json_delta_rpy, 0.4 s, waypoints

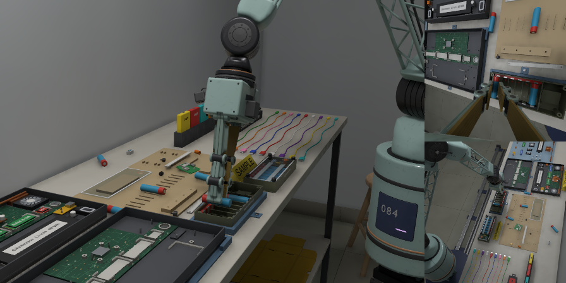R 750 -79 892, 29 16 -94, -84 -43 -33, 17. Base. Camera 1403 696 1299, -61 -74 -28, -78 63 2

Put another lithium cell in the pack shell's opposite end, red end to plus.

{"arm": {"position": {"x": -1.0, "y": 5.0, "z": -9.5}, "rotation": {"roll": 0.4, "pitch": -0.4, "yaw": 0.0}, "grip": 0.05}, "base": {"forward": 0.5, "left": 0.4, "turn_left": 0.0}}
